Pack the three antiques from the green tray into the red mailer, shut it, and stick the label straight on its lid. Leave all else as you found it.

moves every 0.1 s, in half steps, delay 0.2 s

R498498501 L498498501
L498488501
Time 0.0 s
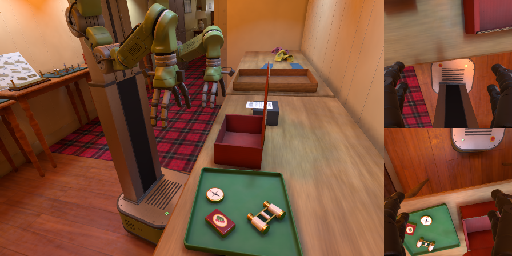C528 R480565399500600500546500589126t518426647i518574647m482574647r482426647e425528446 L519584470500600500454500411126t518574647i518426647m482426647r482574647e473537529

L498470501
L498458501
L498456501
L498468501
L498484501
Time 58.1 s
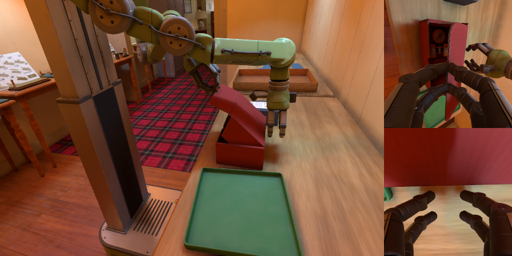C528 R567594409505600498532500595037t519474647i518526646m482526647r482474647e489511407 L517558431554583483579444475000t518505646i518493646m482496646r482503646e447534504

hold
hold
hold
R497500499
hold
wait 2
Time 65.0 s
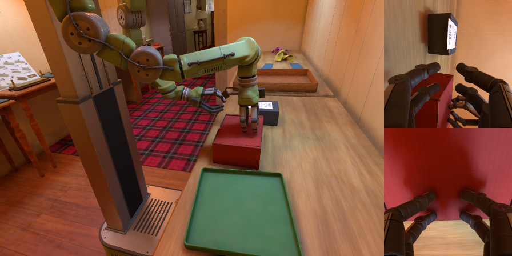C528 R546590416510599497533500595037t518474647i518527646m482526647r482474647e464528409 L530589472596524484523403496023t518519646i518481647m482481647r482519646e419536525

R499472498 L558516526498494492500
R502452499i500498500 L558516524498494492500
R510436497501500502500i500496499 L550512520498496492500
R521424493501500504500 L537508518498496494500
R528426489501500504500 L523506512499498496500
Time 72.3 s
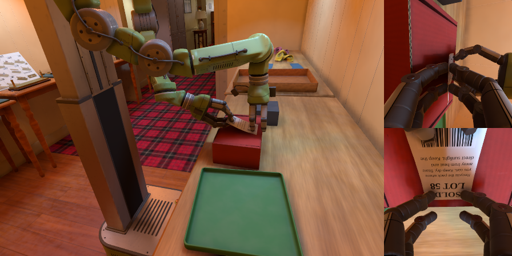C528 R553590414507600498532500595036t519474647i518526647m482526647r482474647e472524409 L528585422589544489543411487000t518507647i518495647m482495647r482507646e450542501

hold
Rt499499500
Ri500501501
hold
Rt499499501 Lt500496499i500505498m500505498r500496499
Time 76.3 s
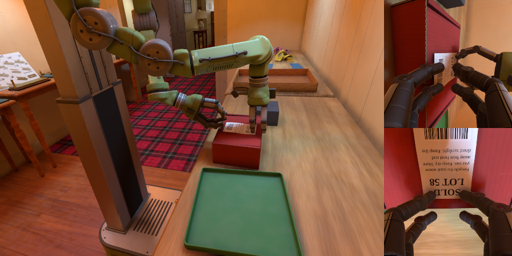C528 R553590414507600498532500595035t519474647i518525647m482526647r482474647e472524409 L521585424589544489543410487011t518514647i518487646m482486647r482514646e449542504

hold
Rt500496500 L502500499
hold
Ri500509502
Ri500509502
hold
R499512498i500510502 L497498509
R505512496 L493496530
R507512496t500498501 L491490557498502501500
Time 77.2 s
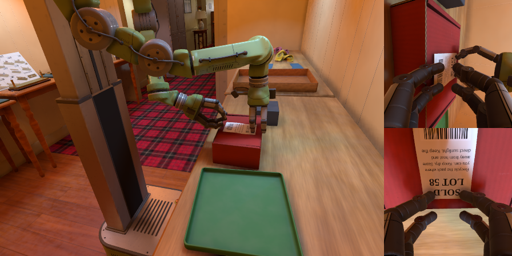C528 R553590414507600498532499595036t519473646i518525646m482526647r482474647e473524408 L522585425589544489543410488011t518514647i518487646m482486647r482514646e449542505

R507512496 L495484583497508499500
R499512498i500504501m500498499r500502499 L497478597494512495500
R486512502t499504499i500494499m500493498r500507498 L500476601494512495500
R473512506t499508498i500487497m500488497r500512497 L503476602494514494500
R459512511t500510498i500485497m500488497r500512497 L500476601494514494500
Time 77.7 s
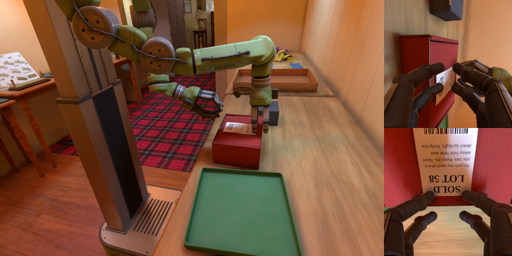C528 R555590413507600498532500595039t519473647i518528646m482525646r482475646e473524408 L520581444589543482541410487011t518514647i518487646m482486647r482514646e440536528

R456510512t500506499i500491499m500494499r500506499 L496478589494512495500
R454508512t501500501i500499501m500501501r500499501 L494482569494510495500e376468486
R456506512t501490503i500511503m500512503r500488503e461514502 L494488542496506495500e406488469
R457508511t501488503i500514503 L498492515
R459510511t500488503i500515503
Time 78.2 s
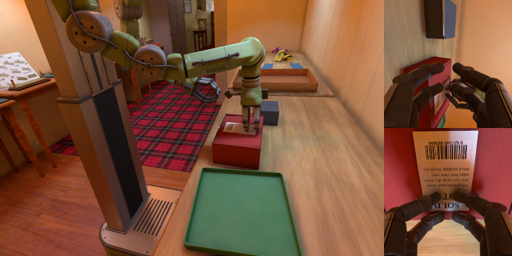C528 R546591416508600497532500595016t518483644i518515644m482516644r482484645e464529409 L520576466587539471537408488011t518514647i518487646m482486647r482514646e411526534

R460510513t500491502i500512502 L502502499500500500500
R458510513
R456510512
R457510511t500499501
R461510510i500502501
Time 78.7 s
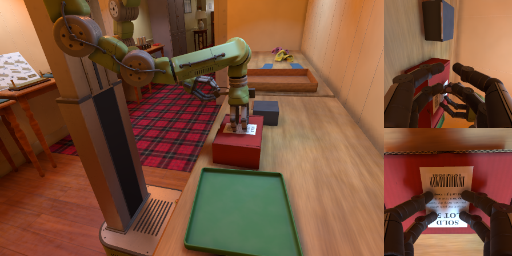C528 R536591420508600497532500595044t518470647i518529646m482526646r482474647e454532409 L520576467588538470536407488011t518514647i518487646m482486647r482514646e410525533

R471500507t501501500i500501501
R482482503t501502500i500499501
R492456496t500503499i500498500
R495432489t500503499i500495499
R487430464499500498500t500503499
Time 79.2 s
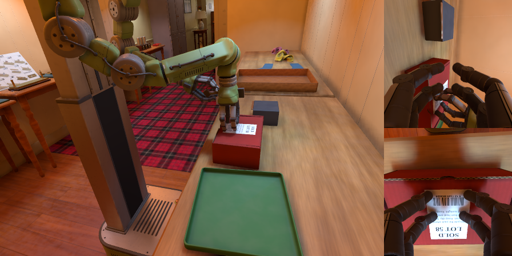C528 R530588422507600498532500595045t519471647i518531648m482526646r482474647e450532409 L520575467588538470536407488011t518514647i518487646m482486647r482514646e410525533

R477440427498502494500
R471454400497500490500
R467464389497500490500i500499500
R470474398495500491500
R477480421496500493500
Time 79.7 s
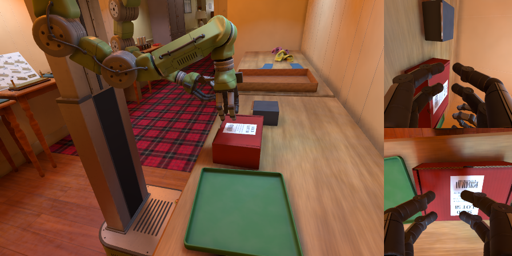C528 R525573405513599497532499595037t519474646i518527647m482526646r482474647e441530404 L520575467588538470536407488011t518514647i518487646m482486647r482514646e410525533

R486488450
hold
R499500496
hold
hold
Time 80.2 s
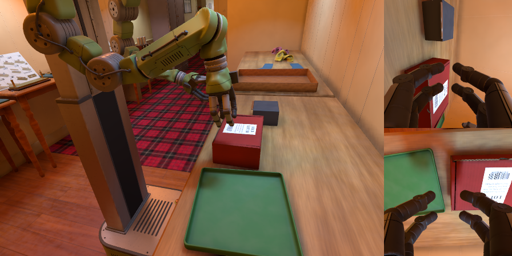C528 R521569390517598495532499595036t519474646i518526647m482526646r482474647e438530402 L520575467588538470536407488011t518514647i518487646m482486647r482514646e410525533

hold
hold
hold
hold
hold
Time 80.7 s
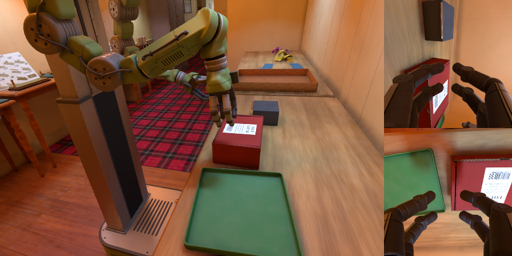C528 R521569390517598495532500595036t519474646i518526647m482526646r482474647e438530402 L520575467588538470536407488011t518514647i518487646m482486647r482514646e410525533

hold
hold
hold
hold
hold
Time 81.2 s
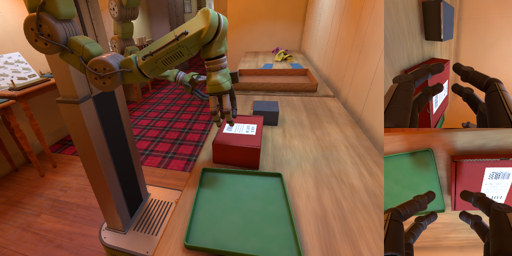C528 R521569390517598495532500595036t519474646i518526647m482526646r482474647e438530402 L520575467588538470536407488011t518514647i518487646m482486647r482514646e410525533

done
